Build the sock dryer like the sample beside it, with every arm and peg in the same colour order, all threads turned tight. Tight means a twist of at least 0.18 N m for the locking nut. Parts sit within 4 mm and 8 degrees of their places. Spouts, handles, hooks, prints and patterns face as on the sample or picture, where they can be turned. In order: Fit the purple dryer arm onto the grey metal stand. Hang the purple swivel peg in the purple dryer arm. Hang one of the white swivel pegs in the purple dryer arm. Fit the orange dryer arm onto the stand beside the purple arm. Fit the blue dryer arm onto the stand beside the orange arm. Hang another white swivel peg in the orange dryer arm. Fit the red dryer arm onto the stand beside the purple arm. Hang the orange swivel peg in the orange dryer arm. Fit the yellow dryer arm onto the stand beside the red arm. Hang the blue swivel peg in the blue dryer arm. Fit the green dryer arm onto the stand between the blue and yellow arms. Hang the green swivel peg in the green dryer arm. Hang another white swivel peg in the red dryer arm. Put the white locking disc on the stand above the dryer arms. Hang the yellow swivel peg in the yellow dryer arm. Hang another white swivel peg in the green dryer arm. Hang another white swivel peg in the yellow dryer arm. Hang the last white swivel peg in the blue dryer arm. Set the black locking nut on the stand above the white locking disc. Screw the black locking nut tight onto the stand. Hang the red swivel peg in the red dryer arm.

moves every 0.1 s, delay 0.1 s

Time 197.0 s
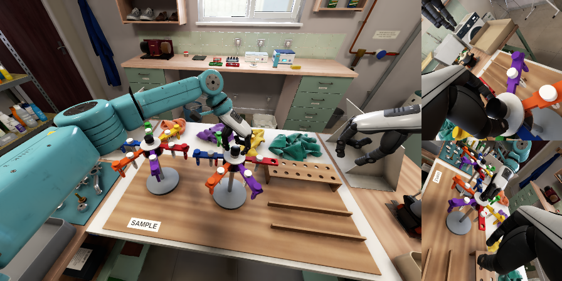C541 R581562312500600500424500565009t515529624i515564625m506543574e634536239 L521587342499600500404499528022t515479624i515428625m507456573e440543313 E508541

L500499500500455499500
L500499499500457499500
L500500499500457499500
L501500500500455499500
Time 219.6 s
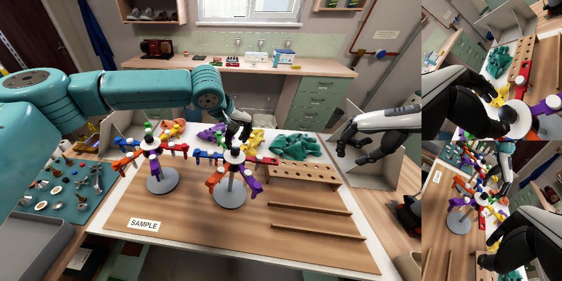C541 R581562312500600500424500565009t515529624i515564625m506543574e634536239 L521578342500600500429500429044t516483625i523424625m506424625e430529312 E508541

L501500501500450500500t499500500i501500500m500501500
L500499501500450499500t500496500i500502500m500502500
L500500500500450499500t499500500i500501500m500500501
Re500500501 L500500500500450500500t500500499e547498494
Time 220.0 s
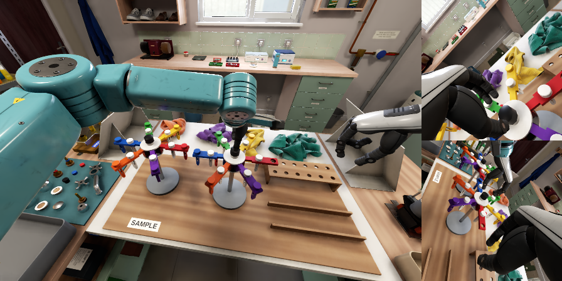C541 R581563312500600500424500565009t515529624i515564625m506543574e634536239 L521578342500600500494500400039t515480624i524426625m507426625e443524312 E508541

L501500500500450501500t500501500
L501500500500453501500
L500501499500461500500
L500502499500472500500
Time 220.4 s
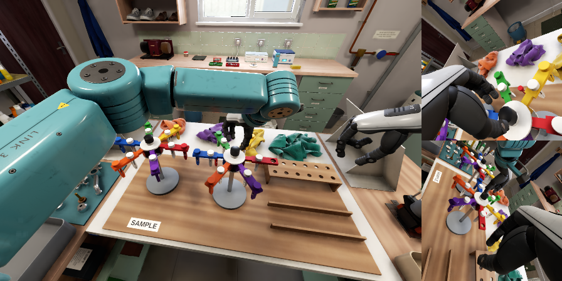C541 R581562312500600500424500565009t515529624i515564625m506543574e634536239 L521578342500600500560500420040t515481624i524426625m507425626e462525309 E508541

L500508500500486500500
L500514500e503504499
L500515500e499503500
L500512500e500506501
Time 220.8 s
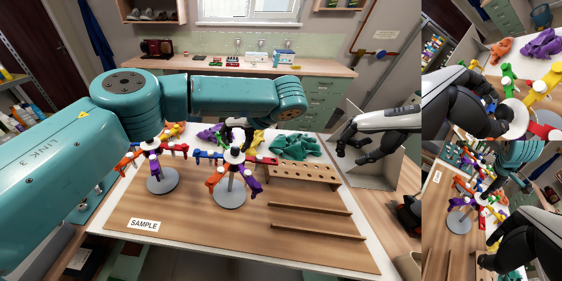C541 R581562312500600500424500565009t515529624i515564625m506543574e634536239 L521582342500600500574500433040t515481624i524426625m507425626e469528307 E508541

L500512500e500507501
L500510500
L500505500
hold
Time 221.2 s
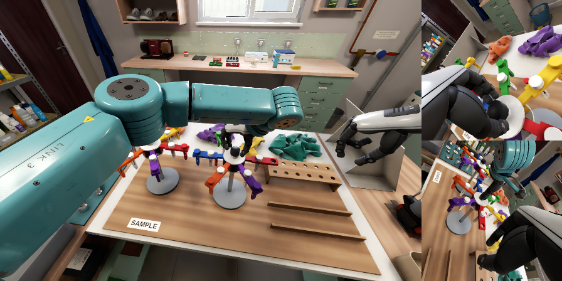C541 R581563312500600500424500565009t515529624i515564625m506543574e634536239 L521586342500600500574500432040t515481624i524426625m507425626e469531308 E508541

Lt500499500i500501500m500502499
L500500500t500493500i500506500m500508499
Lt500488500i500512500m500513500
Lt500488500i500512500m500511500
Lt501495498i500501499m500501499
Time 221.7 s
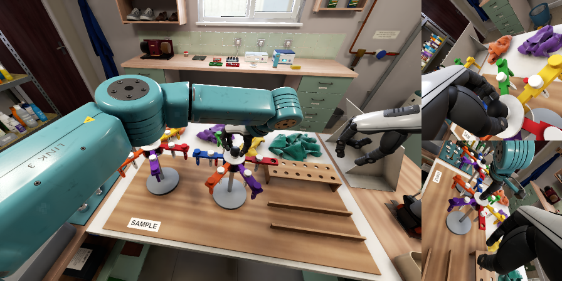C541 R581563312500600500424500565009t515529624i515564625m506543574e634536239 L521587342500600500574500432027t515475625i524432626m507433625e469531308 E508541

Lt502480493i499505497m499506495
Lt504467486i498512494m499513492
Lt504465485i498515495m499516493
Lt504465485i497517495m499518493
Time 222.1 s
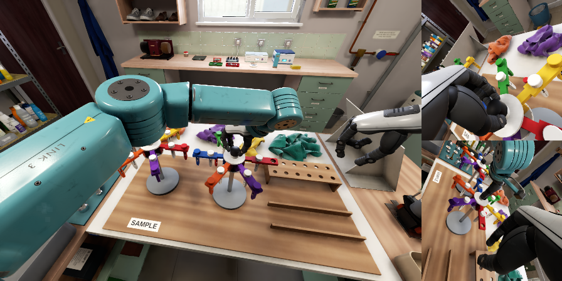C541 R581563312500600500424500565009t515529624i515564625m506543574e634536239 L521587342500600500573500432022t515472624i524435624m506434624e469531308 E508541

L499501500500501500500
L499505500500503500500
L499506499500509500500
L498506499500518500500e483505507
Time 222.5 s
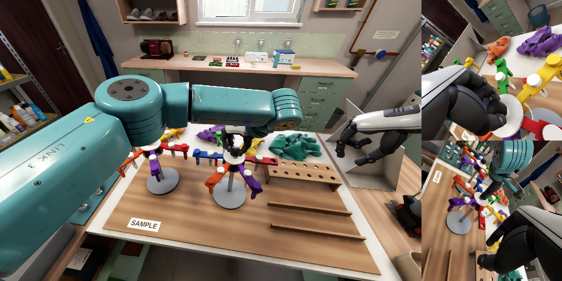C541 R581563312500600500424500565009t515529624i515564625m506543574e634536239 L521587342500600500572500431021t516471624i523435625m506434624e469531308 E508541

L499506500499525500500e476508509
L499506500499528500500e474503508
L499506500499527500500t500466485i498517494m500516493
L499506501499524501500
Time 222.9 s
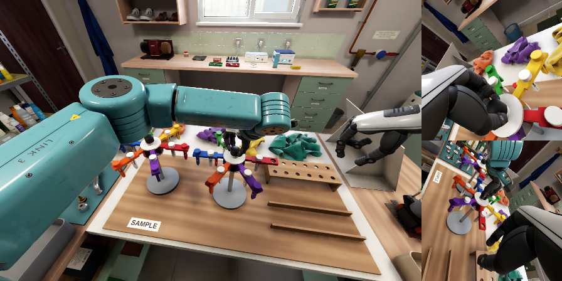C541 R581563312500600500424500565009t515529624i515564625m506543574e634536239 L521587342500600501547501411021t519471624i523435625m505435624e460531311 E508541

L499506501499522501500t498466485
L499506501499521500500
L499506501499521500500
L499506501499521500500t497466485m500515494
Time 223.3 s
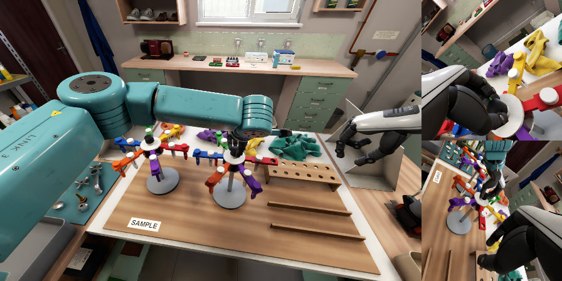C541 R581563312500600500424500565009t515529624i515564625m506543574e634536239 L521587342500600501516501401021t519471624i523435625m505436624e452531313 E508541

L499506501499521500500
L499506501500521501500t496466485i499517494
L499506501500521501500e483501501
L500506501499522500500t494466485e481499500
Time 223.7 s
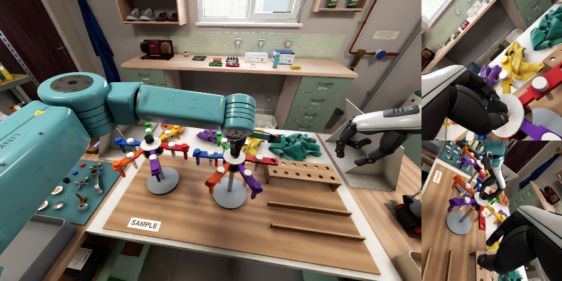C541 R581563312500600500424500565009t515529624i515564625m506543574e634536239 L521587342500600501486501401021t520471624i523435625m505436624e444531314 E508541

L500506501499522500500e482502500
L500506501500522500500
L500506501500521501500
L500506501499522501500t492466484i498516494m500514494
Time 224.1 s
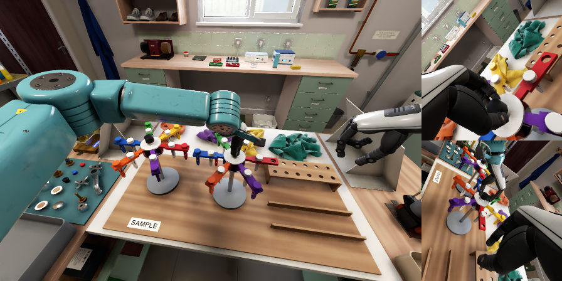C541 R581562312500600500424500565009t515529624i515564625m506543574e634536239 L521587343500600501458501409021t520471624i524435625m505436624e437531313 E508541

L500506501499522500500
L500506500500522500500
L501506500500522500500t487466484i498517494m501512494
L501505500499523500500
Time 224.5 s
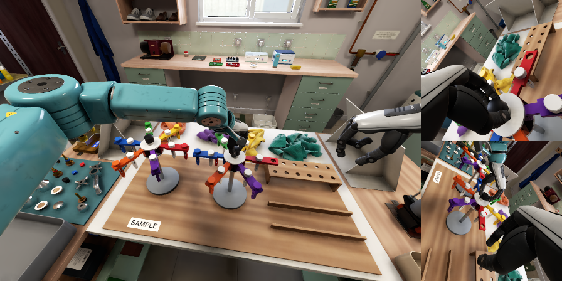C541 R581562312500600500424500565009t515529624i515564625m506543574e634536239 L520587343500600501434500425019t525470623i523434625m504438624e432532313 E508541

L501505499499523500500t482467485i499518494
L502505499500524500500e498504500
L501505499500524501500e499506500
L500505499500523501500e502510501
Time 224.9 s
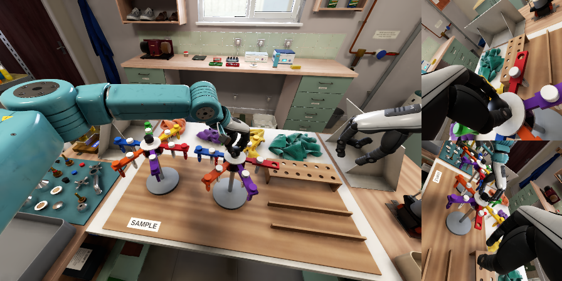C541 R581562312500600500424500565009t515529624i515564625m506543574e634536239 L521587343501600501415501448018t528469623i523433625m505439623e429534312 E508541

L500505499499523500500e502512501
L500505500499523500500
L500505500500523501500
L500505499500524501500
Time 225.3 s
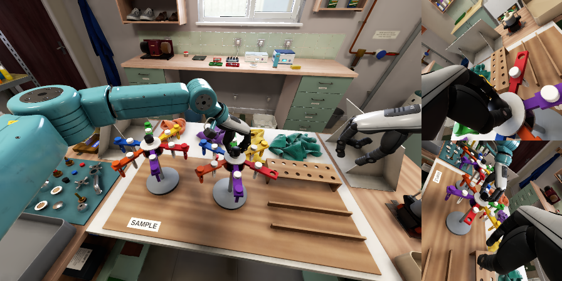C541 R581562312500600500424500565009t515529624i515564625m506543574e634536239 L521587343501600500403501475018t528469623i523433625m505439624e430537313 E508541

L500505499499524501500
L500505499499523501500
L500505499500523501500
L500505499500523501500
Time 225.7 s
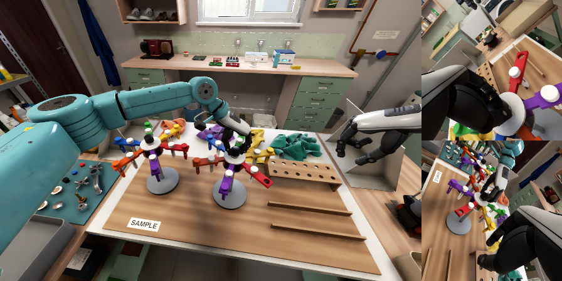C541 R581562312500600500424500565009t515529624i515564625m506543574e634536239 L521587343500600500400500505018t528469623i523433625m505438624e434541313 E508541

L500505499500518500500
hold
hold
L499503499500495501500t485469487i499517495m501510496
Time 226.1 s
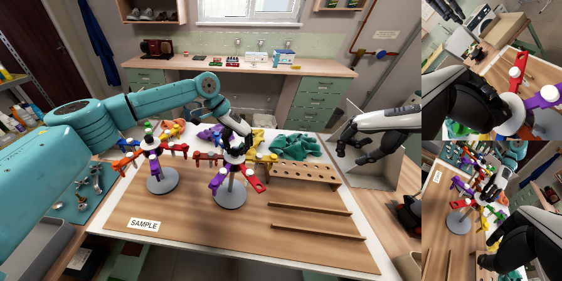C541 R581562312500600500424500565009t515529624i515564625m506543574e634536239 L521587343501600500403501525018t528469623i523433625m505438624e439543314 E508541

L499500499500489501500t495487496i500508498m501504498
L499500499500492501500t501500500i500499500m500500499e493494500
Lt501501500m499500500
Lt500502500i500499500m499499500
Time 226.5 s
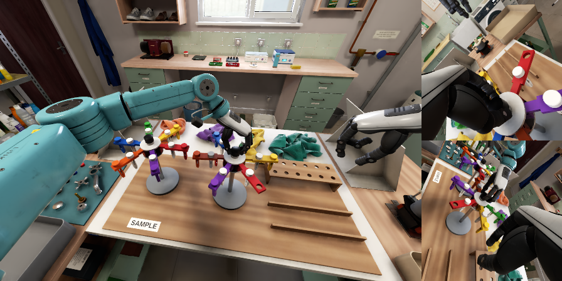C541 R581562312500600500424500565009t515529624i515564625m506543574e634536239 L521587343500600501401500514020t528470623i523432625m505437624e436542313 E508541

L500500499499501500500t499502500i500499500m500498500
Lt499503500i500497500m500496500
Lt494507501i500493500m501491501
Lt491507501i500495500m502491501
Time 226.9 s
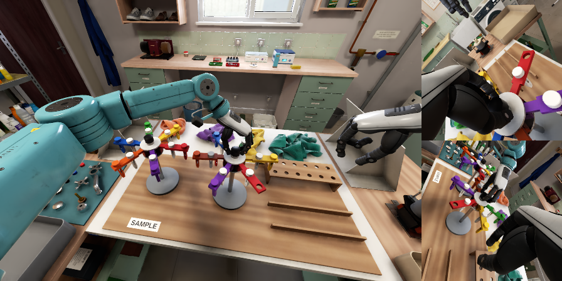C541 R581562312500600500424500565009t515529624i515564625m506543574e634536239 L521587343500600500401500514025t528473623i523430625m505435624e436541313 E508541

Lt490505501i500498500m501495501
Li501502500
L500499500t496501500
L500492500m501500500
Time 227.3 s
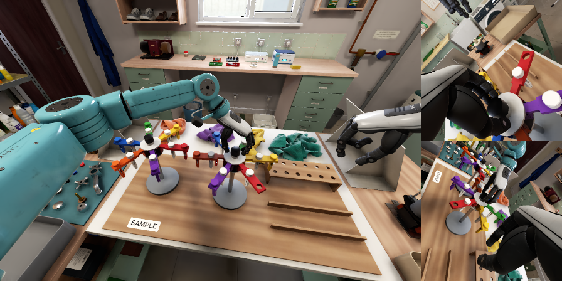C541 R581562312500600500424500565009t515529624i515564625m507543574e634536239 L521587342500600500401500515038t518480624i523426625m506427625e436541313 E508541

L498483500500499500500t498500500
L488479499500498500500
L475480498500496500500
L462482497500494500500e461488493
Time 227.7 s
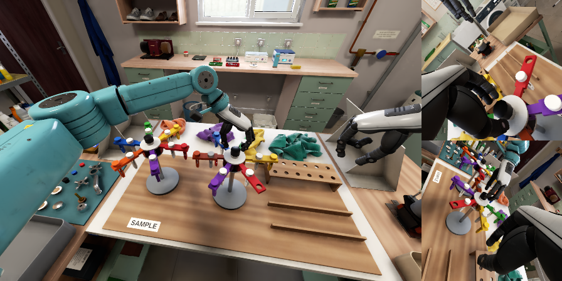C541 R581562312500600500424500565009t515529624i515564625m506543574e634536239 L519581342500600500401500513038t515480624i524427625m507427625e434539313 E508541

L454483496500492500500
L452485495500491500500
L451487495500491500500
L451488496499490501500
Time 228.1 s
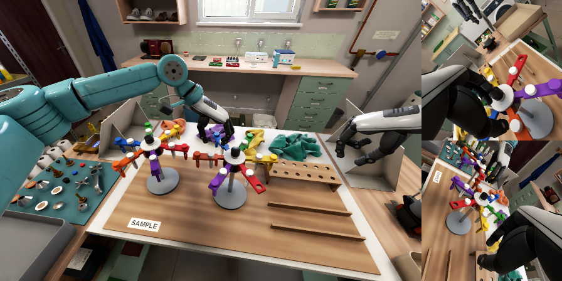C541 R581563312500600500424500565009t515529624i515564625m506543574e634536239 L501574341500600501400500502038t515480624i524427625m507427625e416535309 E508541

L451488495499489501500e458493477
L451488493500488500500e458493473
L451489492500487500500e460495470
L451489492499486500500
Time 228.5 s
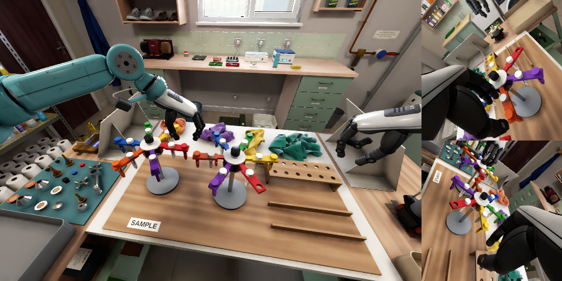C541 R581562312500600500424500565009t515529624i515564625m506543574e634536239 L480568338500600501401500486038t515480624i524427625m507427625e397533299 E508541

L451490491499485500500
L452492489500486501500
L456492488500489501500
L465494490499493500500
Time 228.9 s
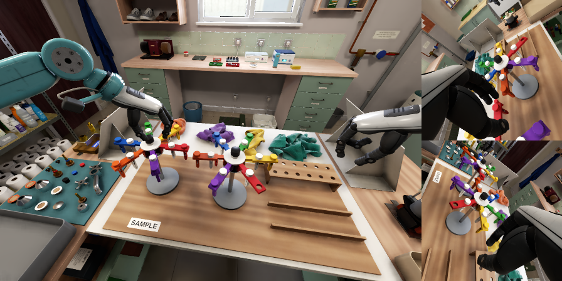C541 R581563312500600500424500565009t515529624i515564625m506543574e634536239 L459565334500600501406500465038t515480624i524427625m507427625e382533284 E508541

L475496492499496500500
L487498496
hold
hold
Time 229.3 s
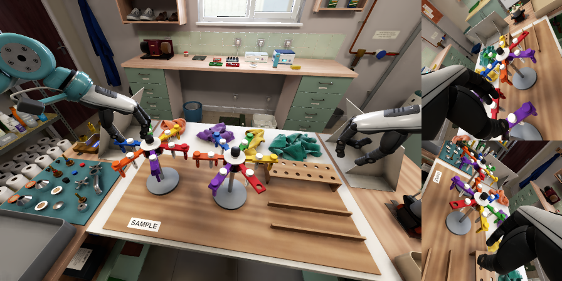C541 R581563312500600500424500565009t515529624i515564625m506543574e634536239 L448563331500600500409500458038t515480624i524427625m507427625e375534275 E508541

hold
L512502502t500502500i500498500m500498500
L526504504500499500500
L541506505
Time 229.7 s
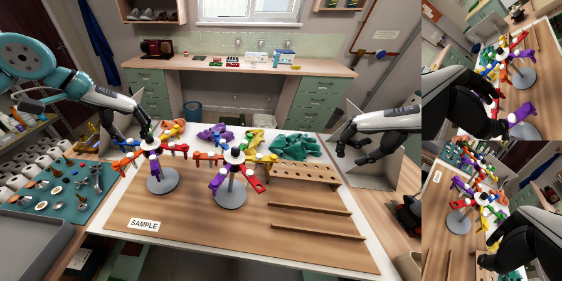C541 R581563312500600500424500565009t515529624i515564625m506543574e634536239 L449563331500600500409500458038t515480624i524427625m507426625e376534276 E508541

L550506506e524493532
L555506507e531491535
L555505507e534491534
L556506507
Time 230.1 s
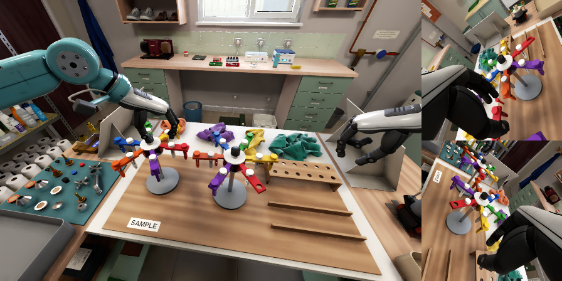C541 R581562312500600500424500565009t515529624i515564625m506543574e634536239 L469565334499600500409499458041t515481624i524425625m507425625e386531289 E508541

L555507507
L555508508
L555509509
L554513509
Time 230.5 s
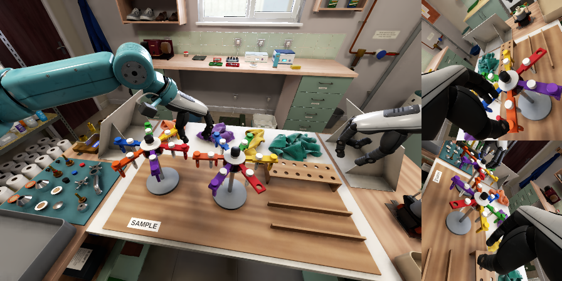C541 R581563312500600500424500565009t515529624i515564625m506543574e634536239 L493568337499600500409499458041t515482624i524425625m507425625e404529303 E508541

L552519509e546503518
L545527508
L537532507501501500500
L523532504
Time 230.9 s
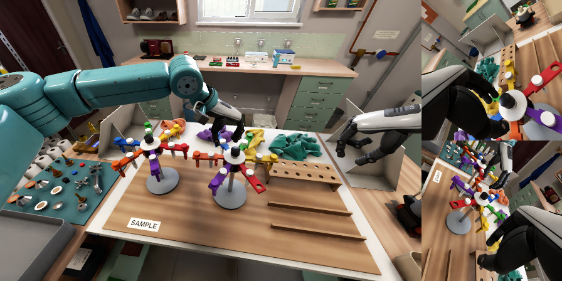C541 R581562312500600500424500565009t515529624i515564625m506543574e634536239 L514576340499600499409499458041t515482624i524425625m507425625e423531311 E508541

L510527502
L502515501
hold
hold
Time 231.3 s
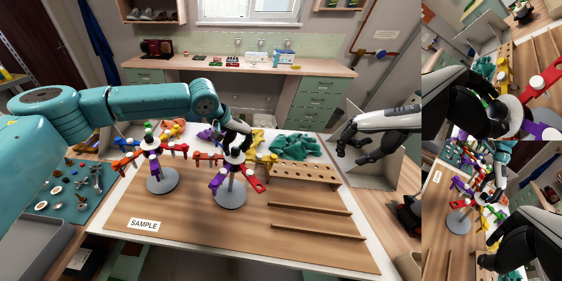C541 R581562312500600500424500565009t515529624i515564625m506543574e634536239 L521587342499600500409499458041t515482624i524425625m507425625e429537313 E508541

Lt500497500i500502500m500503500
Lt500491500i500508500m500508500
Lt500488500i500512500m500512500
L500501500t500489500i500512500m500511500
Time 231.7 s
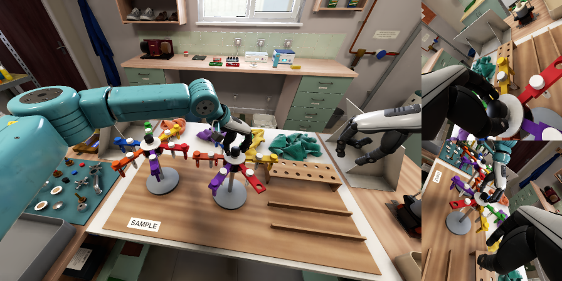C541 R581562312500600500424500565009t515529624i515564625m506543574e634536239 L521587342499600500409500458031t515476624i524430625m507430625e429537313 E508541

Lt500499499i499500499m499501499
Lt501492497i499501498m499503497
L499501500t502484495i498504498m499506496
Lt502482495i499507498m500508497
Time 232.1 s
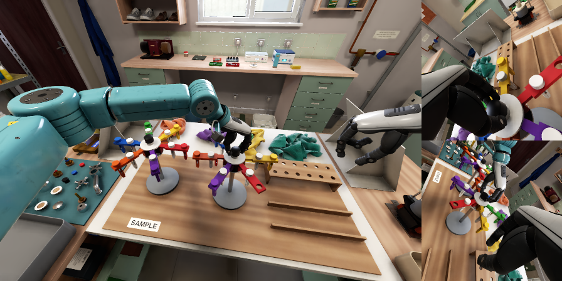C541 R581562312500600500424500565009t515529624i515564625m506543574e634536239 L521587342499600500409500458025t515473624i524434625m506433625e429537313 E508541

Li499508498m500509497
L500498501
L500497501500499500500t501483495
L500497501500494500500
L500497501500488499500
L499497501500481499500
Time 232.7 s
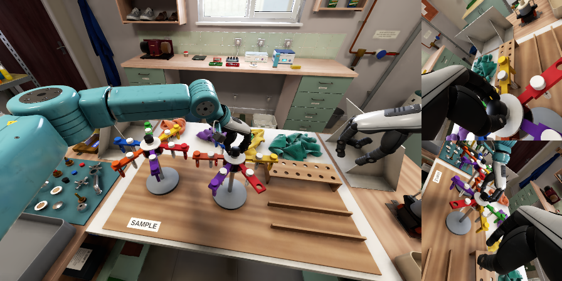C541 R581562312500600500424500565009t515529624i515564625m506543574e634536239 L521587342499600500411499453023t515472624i524434625m507433625e429536313 E508541

L499497501500476500500e505488500
L499497501501473500500
L500497500501473500500t506484495m499512496
L500497499500474500500t508484496
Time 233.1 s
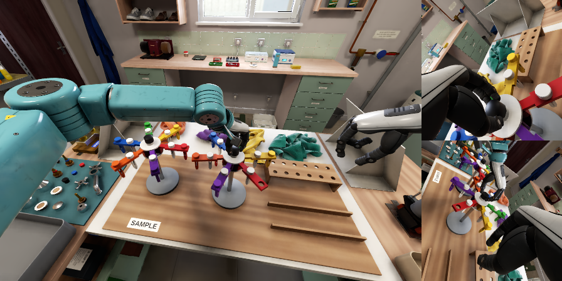C541 R581562312500600500424500565009t515529624i515564625m506543574e634536239 L521587342500600500432500426023t510471623i524435625m507432625e431533312 E508541

L501497499500474500500t510484496
L500497499500473500500
L500497499500474500500t514483495e520492500
L501497499500477501500
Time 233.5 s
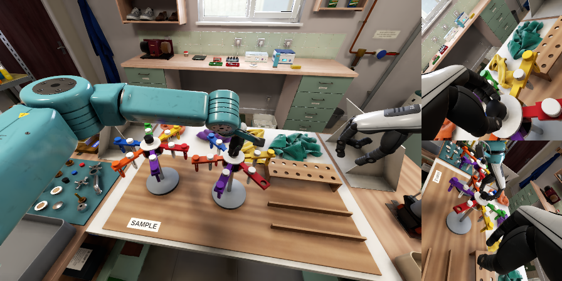C541 R581562312500600500424500565009t515529624i515564625m506543574e634536239 L521587342500600500464500407021t507471623i524436624m506433625e437532313 E508541

L501498500500483501500
L500499500500490500500
L499500500
Lt512483495i498508498m499509497
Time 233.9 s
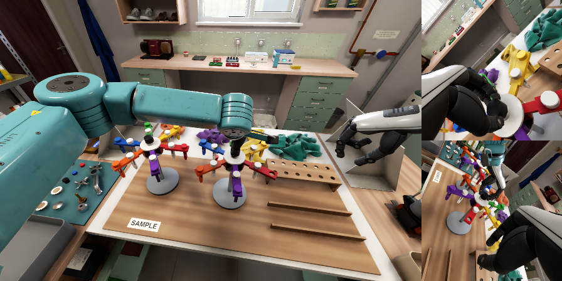C541 R581563312500600500424500565009t515529624i515564625m506543574e634536239 L521587342500600500483500401022t511471624i525435625m506434625e443531313 E508541

hold
hold
L499499500500495500500
L499498499500490500500t513483495
L500497499500484500500
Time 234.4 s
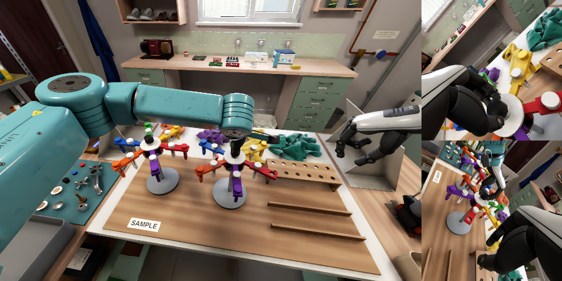C541 R581563312500600500424500565009t515529624i515564625m507543574e634536239 L521587342500600500487501401022t512471624i525434625m506434625e444531313 E508541

L500498500499481500500
L501498499500480500500
L501498499500480500500t508482494i497510497m500506497
L502498499500484500500
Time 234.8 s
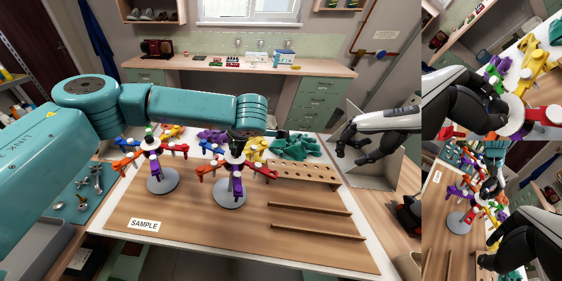C541 R581563312500600500424500565009t515529624i515564625m506543574e634536239 L521587342500600500514500401022t518472624i524433625m505436625e450532313 E508541

L502498500500488500500t504483494
L502499500500493500500
L502500500
Lt502483495
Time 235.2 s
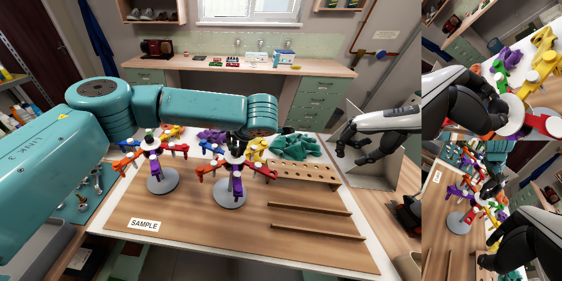C541 R581563312500600500424500565009t515529624i515564625m506543574e634536239 L521587342500600500529500404022t519472624i523433625m505437624e455533312 E508541

L501500500
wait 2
L501502500500502500500t503473490i498516495m500509496
L501504500500505500500t503466485i498519493m500513494
L501505500499509500500i498520493e494497501
L501506500499513500500t503465484i498521493m500514494
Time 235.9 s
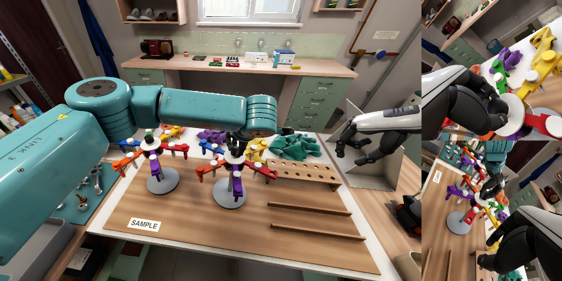C541 R581563312500600500424500565009t515529624i515564625m506543574e634536239 L521587342500600501526501403021t518471624i523433625m505437624e454533312 E508541

L501506500499515500500
L501506500499516500500t502465484
L501506500499516501500
L501506500499516501500
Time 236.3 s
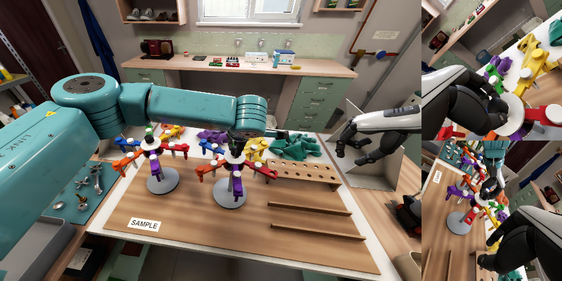C541 R581563312500600500424500565009t515529624i515564625m506543574e634536239 L521587342500600501507501400021t518471624i525433625m505437624e449531313 E508541

L501506500499516500500
L501506500499516500500
L501506500499512500500t500465484
L502506499499509501500
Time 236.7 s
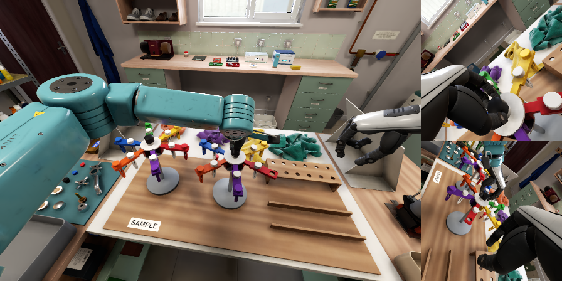C541 R581563312500600500424500565009t515529624i515564625m506543574e634536239 L520587342500600501486501401020t519471624i525433625m504438624e444532314 E508541

L502506499499507501500
L502506499499507500500
L502506499499506500500t498465485i496522493
L502506499499506500500
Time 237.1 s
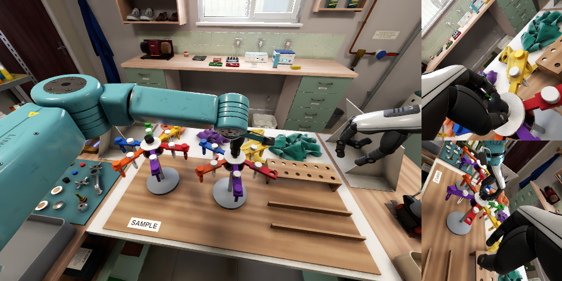C541 R581563312500600500424500565009t515529624i515564625m506543574e634536239 L520587342500600501477501403020t519471624i525433625m504438624e441532314 E508541

L502506499499507500500
L502506499499507501500t497465484
L502506499499506501500
L502506499499506500500t496465485m502512495
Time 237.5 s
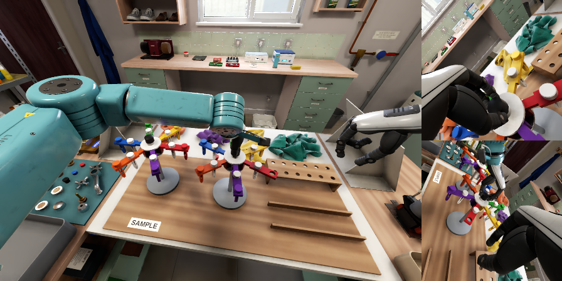C541 R581562312500600500424500565009t515529624i515564625m506543574e634536239 L520587342500600501470501405020t519471624i523432625m504438624e440532314 E508541

L502506499499507500500
L502506499499507500500t495465484e497500500
L502506499499507500500
L501500501500499500500
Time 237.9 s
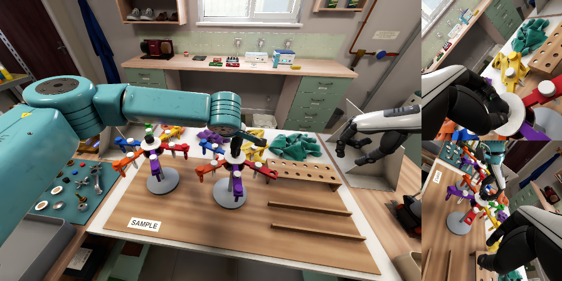C541 R581562312500600500424500565009t515529624i515564625m506543574e634536239 L520587343500600501463501407021t519471624i523433625m506438624e438532313 E508541

hold
hold
L501501500
Lt496465484
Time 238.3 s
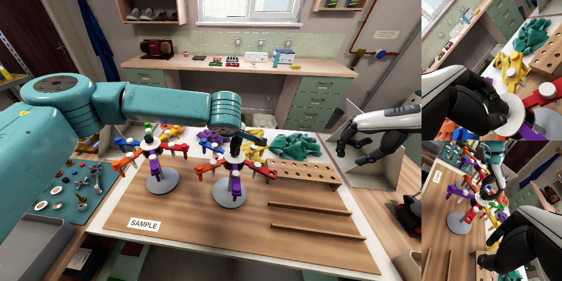C541 R581562312500600500424500565009t515529624i515564625m506543574e634536239 L520587343500600501465501406021t517471624i524433625m506437625e438531313 E508541

L501501500499500500500
L501499500499496500500
L501498499499493500500
L501496500500492500500
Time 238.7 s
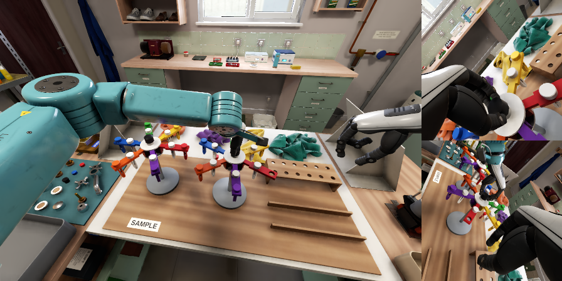C541 R581562312500600500424500565009t515529624i515564625m506543574e634536239 L520587343500600501468501405021t516471624i524433625m506437625e439531313 E508541

L500493500500494500500
L500490500500497500500
L500488500500499500500
L501487499500497499500t508466485i497518493m499517491
